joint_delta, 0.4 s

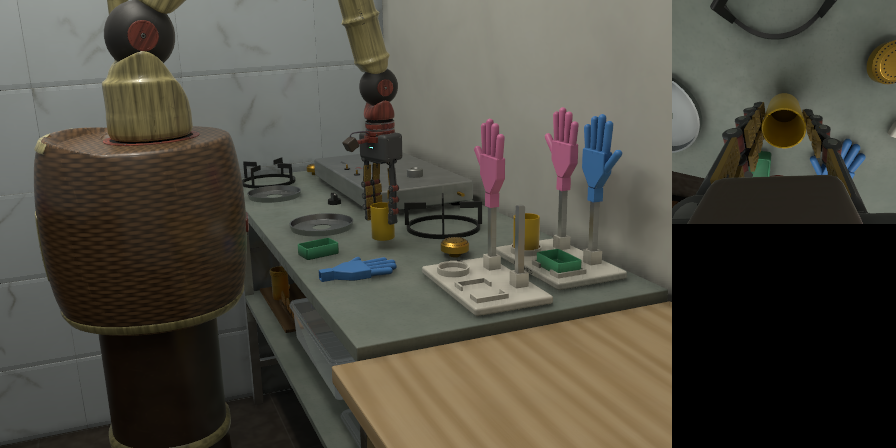R joints -13 33 27 105 2 14 -18, 504 111 900, 0 1 -100, 49 -87 -1, 50. Torso joints 379. Base. Camera 216 -1432 1322, 11 96 -27, 99 -13 -5

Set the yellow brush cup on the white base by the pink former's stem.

R624471470489488580494496 B500500500
